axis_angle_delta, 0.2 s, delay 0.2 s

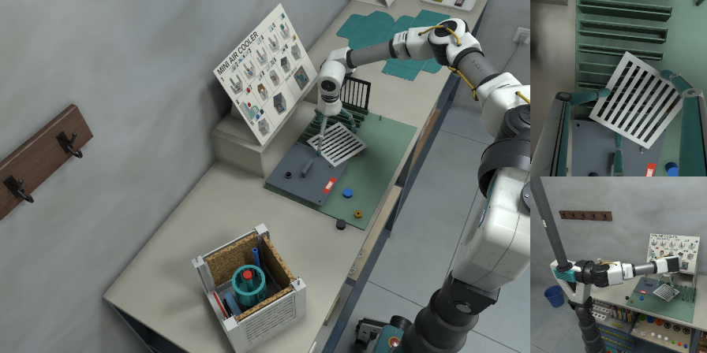R 572 -477 49, 4 -11 -99, -90 42 -8, 130, tips 0 -25 199, 82 47 199, -83 47 199. Base. Camera 148 586 1217, 36 -52 -78, -87 -49 -7

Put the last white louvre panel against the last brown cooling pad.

position: -1.4 -2.9 0.0; gripper: 12.8; thumb: 0.0 0.0 0.0; index: 0.0 0.0 0.0; middle: 0.4 0.0 0.0
base: 0.0 0.0 0.0
